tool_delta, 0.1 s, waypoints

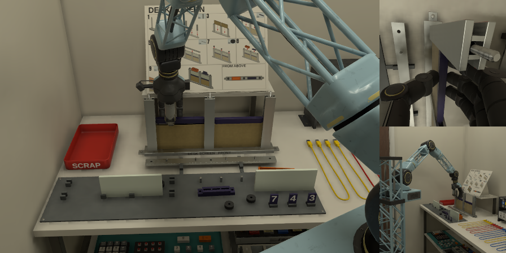R -70 620 1095, -1 97 24, -3 -24 97, 9, tips 0 -17 176, 30 15 178, 0 16 178, -30 15 178. Base. Camera 761, -1 52 86, 100 1 0

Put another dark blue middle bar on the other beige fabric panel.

R500499504499500500491t500503499i500498499m500499499r500498499 B500500500
